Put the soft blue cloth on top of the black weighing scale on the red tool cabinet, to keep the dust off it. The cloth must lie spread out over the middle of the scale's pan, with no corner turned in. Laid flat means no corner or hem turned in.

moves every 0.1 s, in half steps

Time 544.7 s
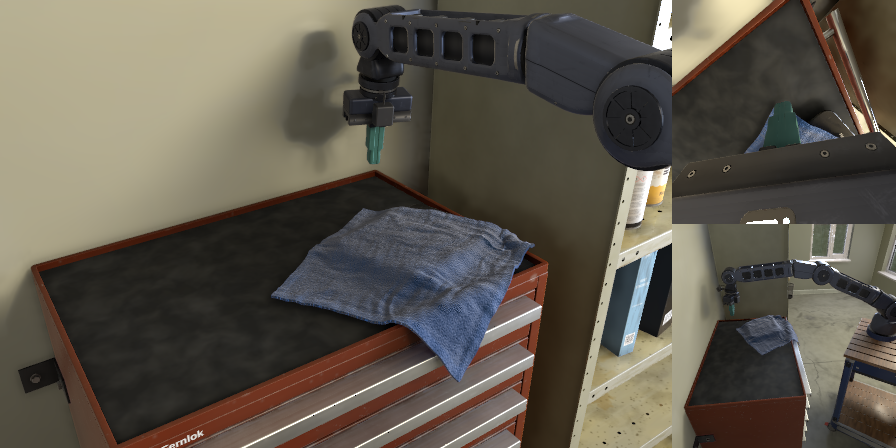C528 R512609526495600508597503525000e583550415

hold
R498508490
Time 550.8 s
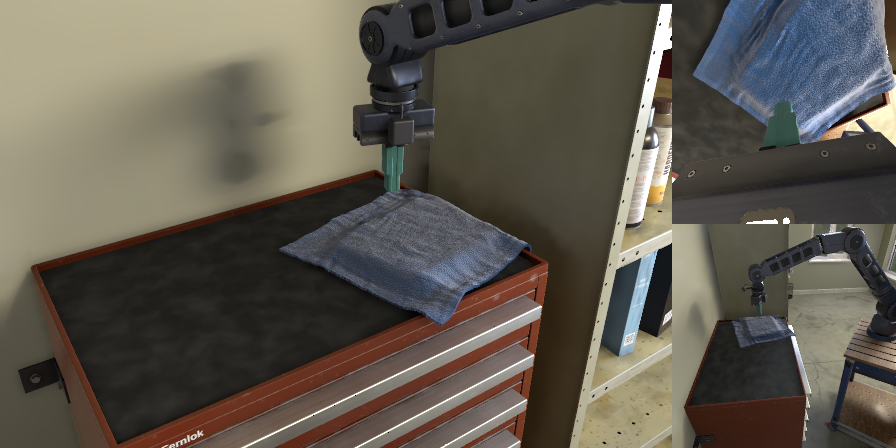C528 R517603476500600500597500524000e592509384

R500566368
R499568370
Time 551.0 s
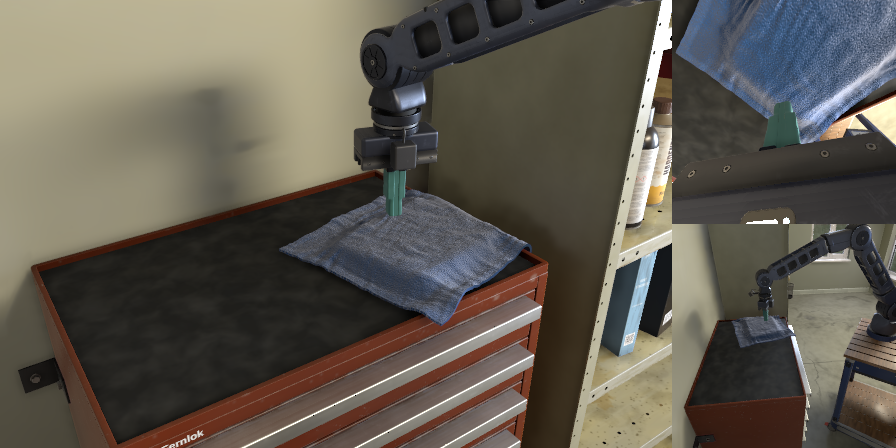C528 R517608466500600501597500525000e592504378

R500572374
R499582388
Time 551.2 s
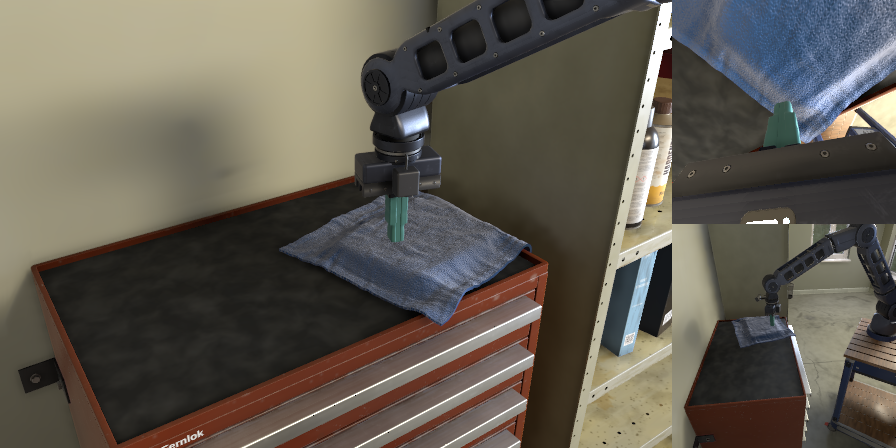C528 R517614456500600501597500525000e593501373

R500590411
R500586439
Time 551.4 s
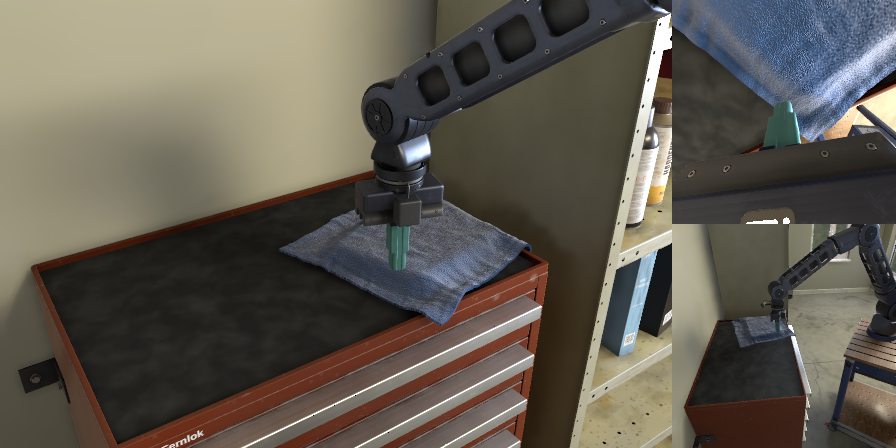C528 R517621449500600501597500525000e593500371

R500574463
R500556482
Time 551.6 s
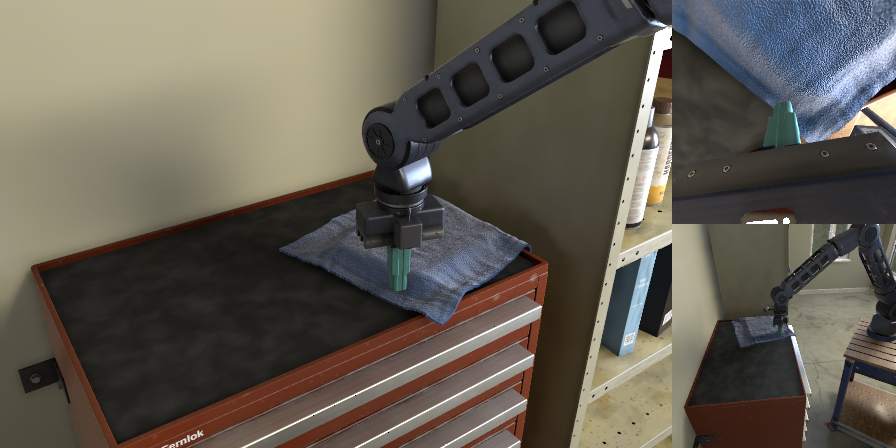C528 R517627446500600500597500525000e591500371

R498540490
R492524493
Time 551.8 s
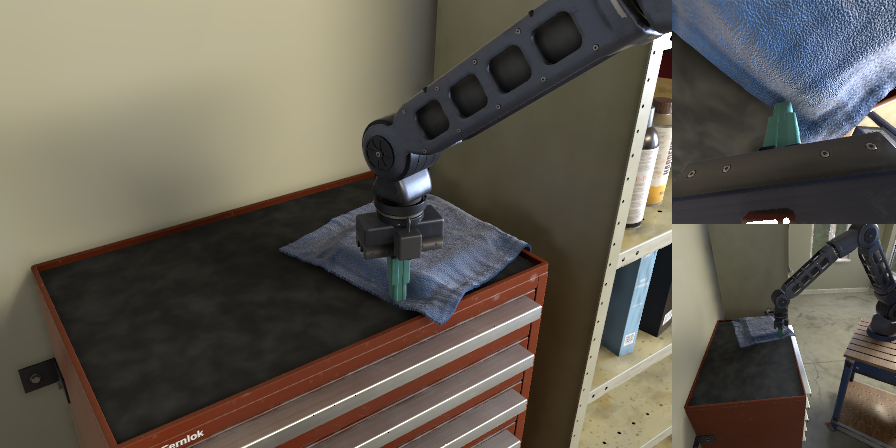C528 R517630446500600500597500525000e591501371

R484512494
R472506489
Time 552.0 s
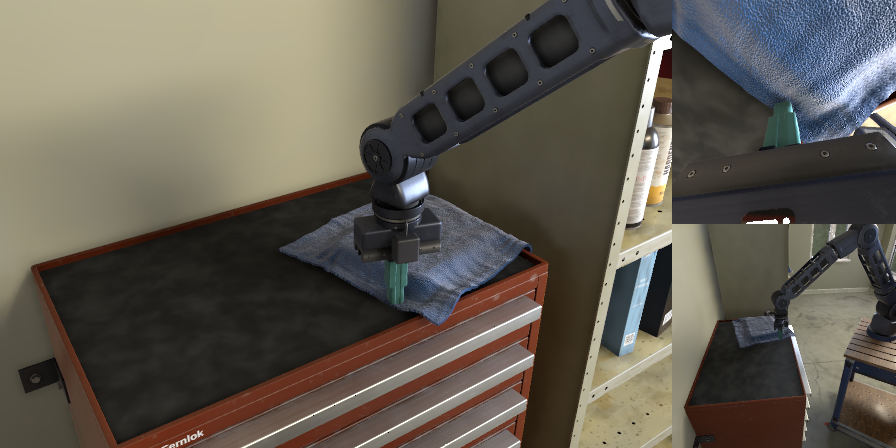C528 R516630445500600500597500525000e590502371

R465504486
R465504486
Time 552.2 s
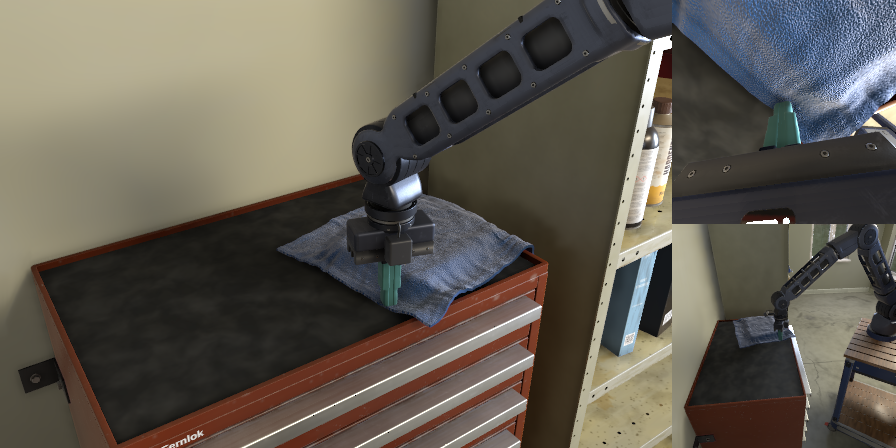C528 R513630444500600500597500525000e589502371

R468504488
R478504492
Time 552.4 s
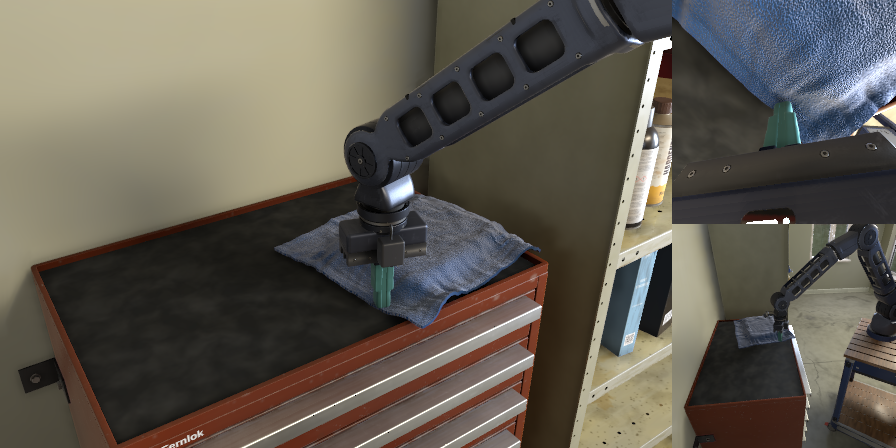C528 R511630443500600501597500525000e587503371

hold
hold
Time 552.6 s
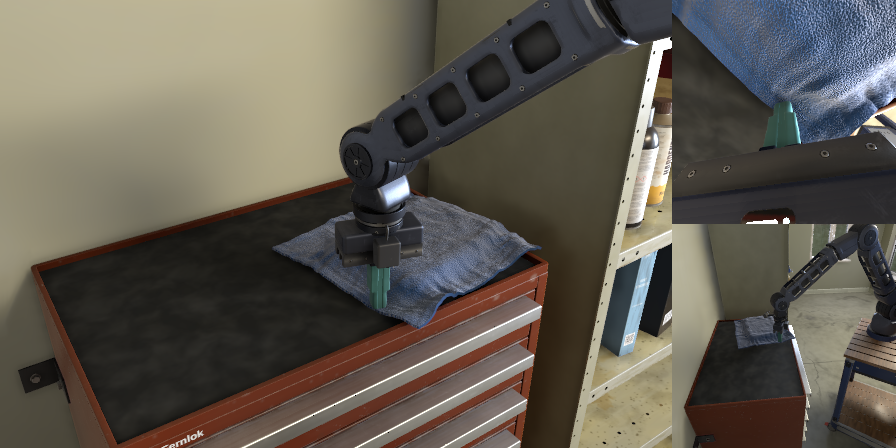C528 R510630443500600501597500525000e587503371

hold
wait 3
R500488500
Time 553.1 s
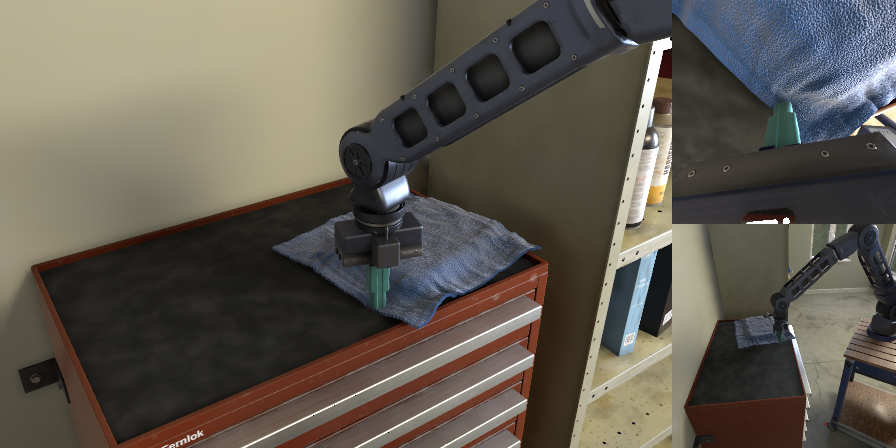C528 R510630443500600501597500525000e587503371

R501470498
R501438496
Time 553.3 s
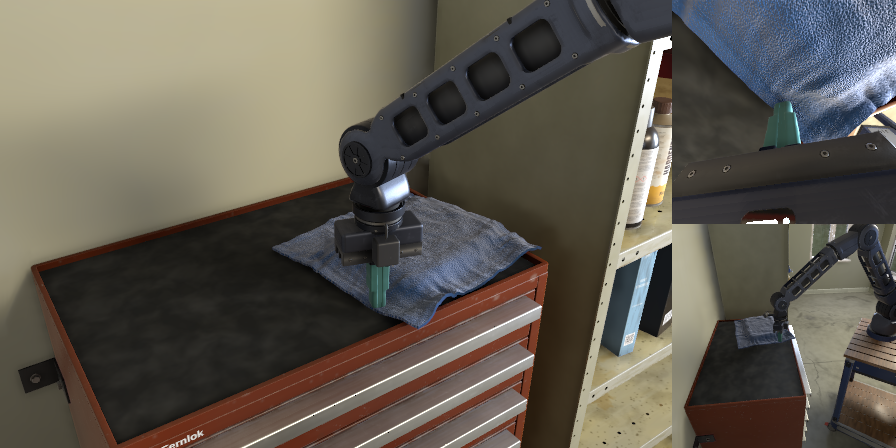C528 R510629443500600500597500525000e587503370

R501408490499500502523
R502384473
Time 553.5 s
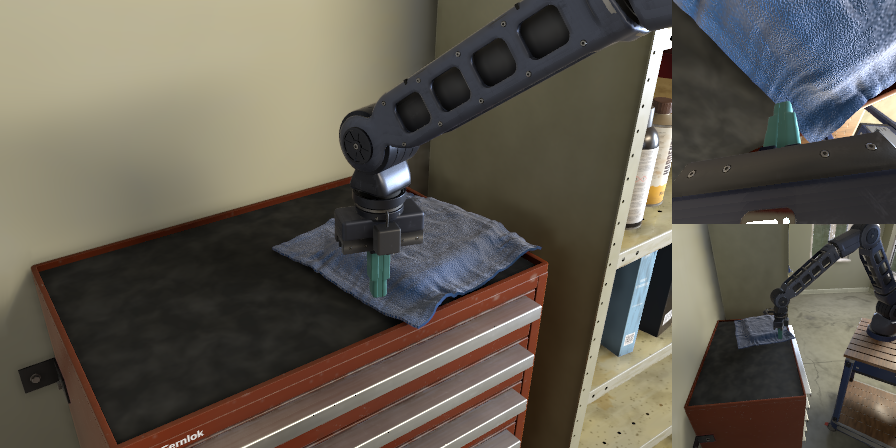C528 R510625443500600500597500525000e589501369

R504374453500500500540
R504376427500500500540
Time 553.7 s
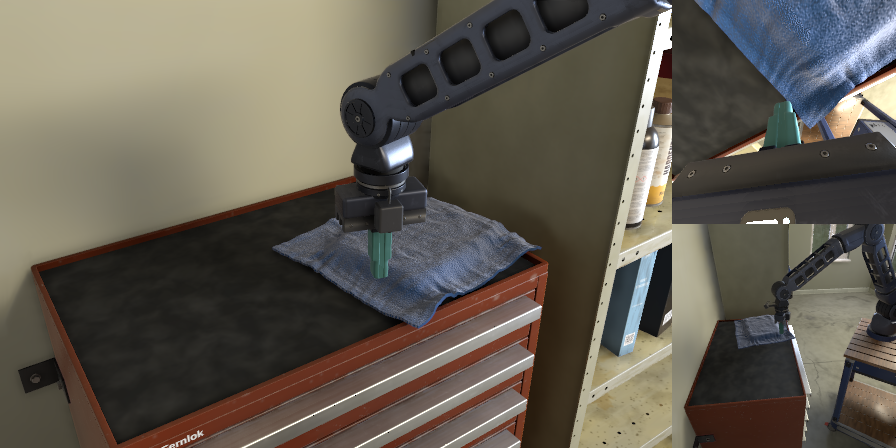C528 R510613440500600500597500525000e593497365

R505386409500500500540
R507400400500500500540
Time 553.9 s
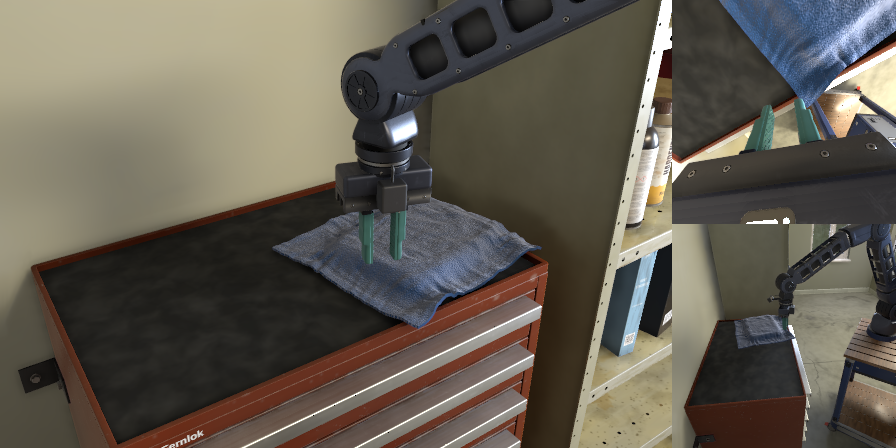C528 R510604433499600500597500524038e597492359

R507414400498500499539
R507432419
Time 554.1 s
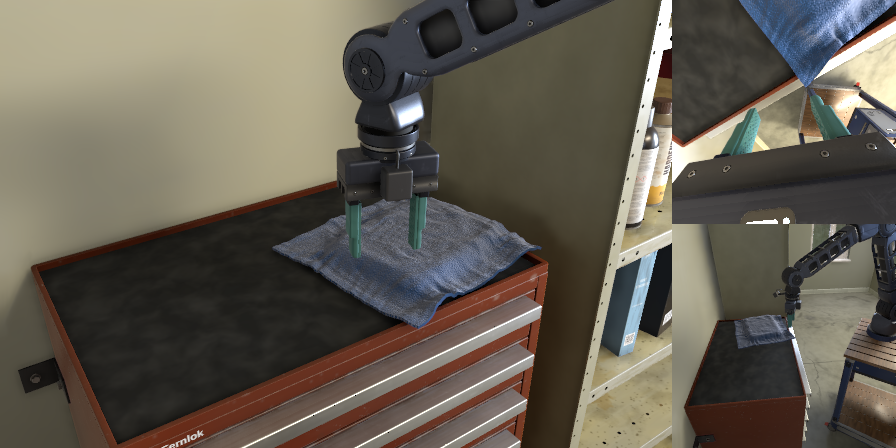C528 R511597425499600500597500525076e601488353

R504450440
R502470464
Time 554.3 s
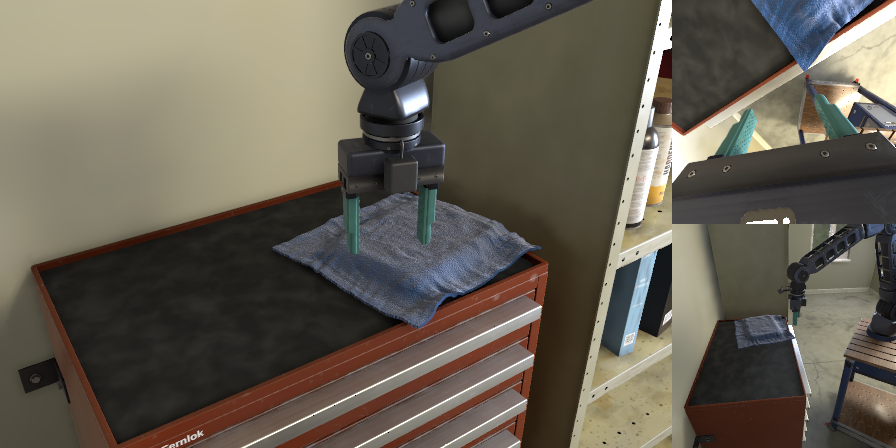C528 R511592419500600500597500525077e604486349

hold
hold
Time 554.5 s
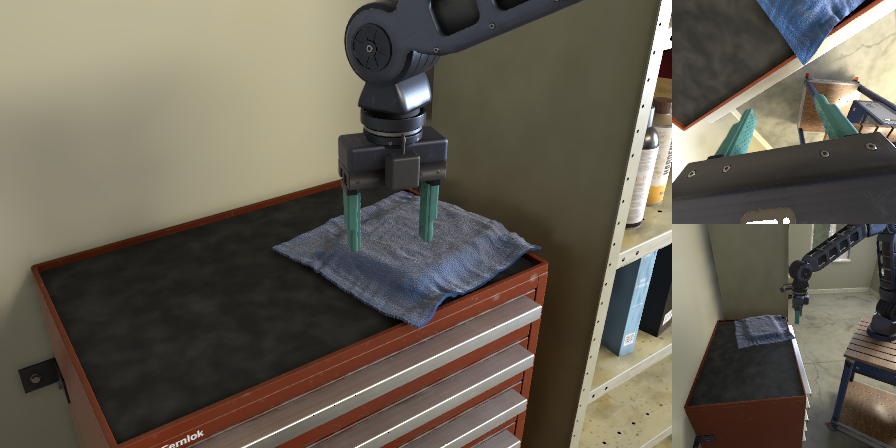C528 R512591418500600500597500525077e605485348

hold
hold
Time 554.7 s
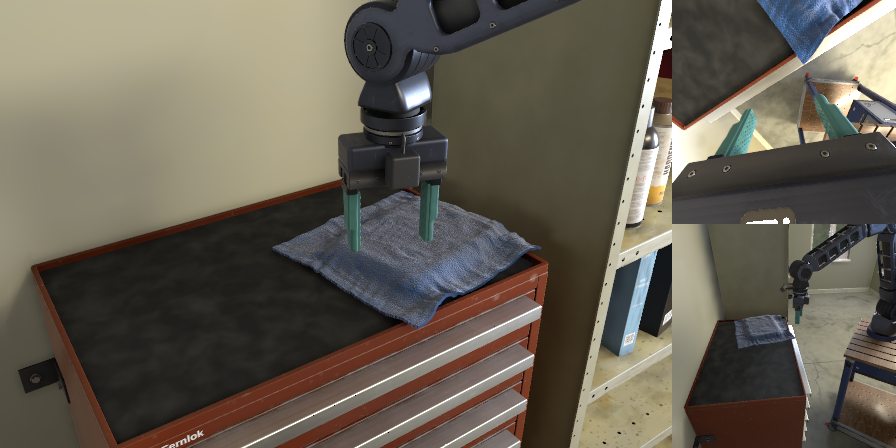C528 R512590417500600500597500525077e605485348

R500500500
hold
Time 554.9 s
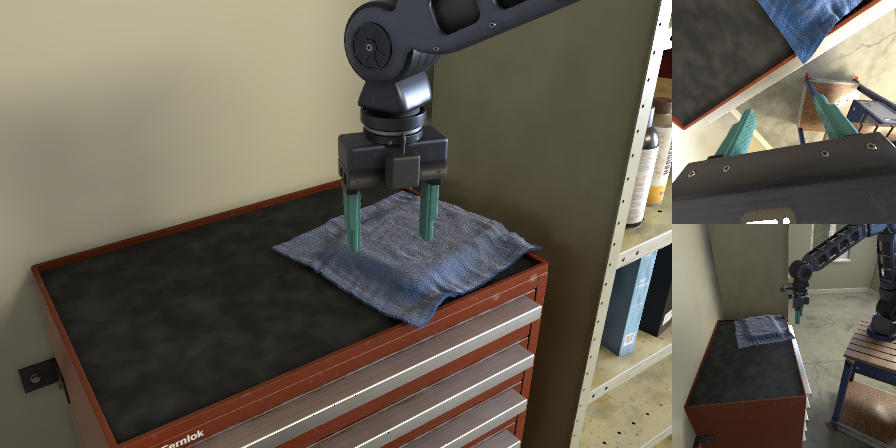C528 R512590417500600500597500525077e605485348

hold
hold
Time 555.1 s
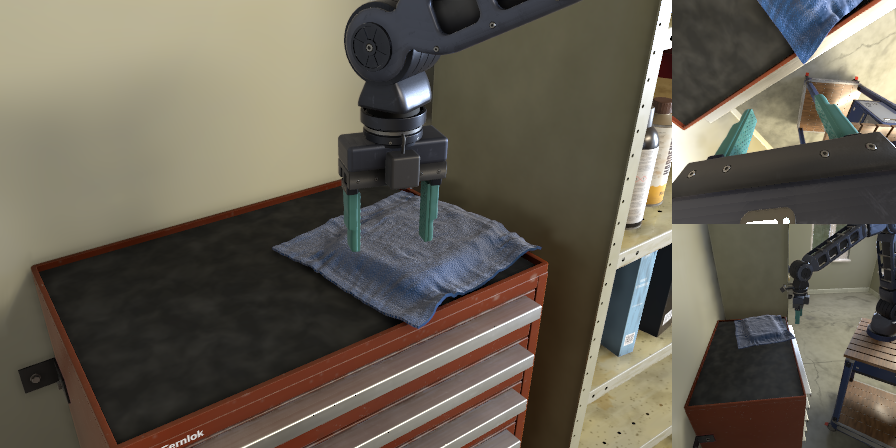C528 R512590417500600500597500525077e605485348

hold
hold
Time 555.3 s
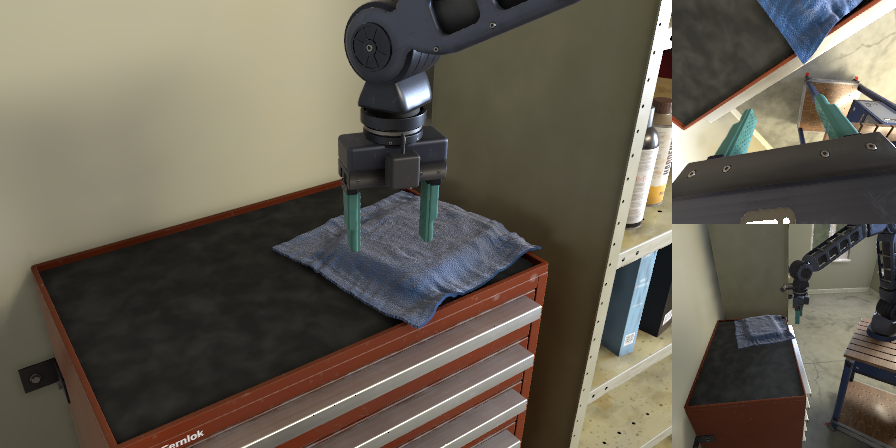C528 R512590417500600500597500525077e605485348

done
